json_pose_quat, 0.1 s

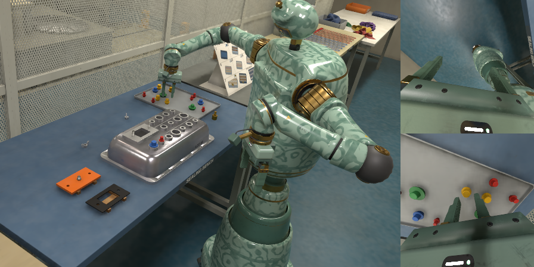R 386 -510 51, 0 0 -100, 98 -21 0, 32. L 294 382 211, 0 0 -100, 0 -100 0, 110. Base. Camera 729 1237 839, -26 -84 -48, -97 21 15
{"right": {"position": [0.386, -0.510, 0.051], "rotation": [0.001, -0.776, -0.630, 0.001], "gripper": 0.032}, "left": {"position": [0.294, 0.382, 0.211], "rotation": [0.001, -1.000, -0.001, 0.001], "gripper": 0.110}, "base": [0.000, 0.000, 0.000]}

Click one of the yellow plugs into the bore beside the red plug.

{"right": {"position": [0.386, -0.505, 0.049], "gripper": 0.022}, "left": {"position": [0.294, 0.383, 0.211]}}
